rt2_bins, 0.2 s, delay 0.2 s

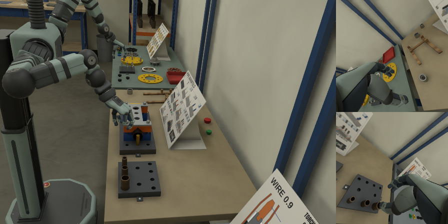R 408 -427 254, 1 0 -100, 90 -43 1, 37, tips 13 14 104, 20 64 106, 6 64 106, -9 34 56. L 404 429 254, 1 0 -100, -91 -41 -1, 62, tips 13 -2 105, 20 -77 106, 6 -77 105, -8 -34 55. Base. Camera 388 -1366 808, 18 87 -46, 98 -16 8

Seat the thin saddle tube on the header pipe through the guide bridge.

0 131 127 127 128 129 128 138 128 128 128 128 128 128 128 128 128 128 128 128 131 127 127 128 128 128 59 128 128 128 128 128 128 128 128 128 128 128 128 129 128 128
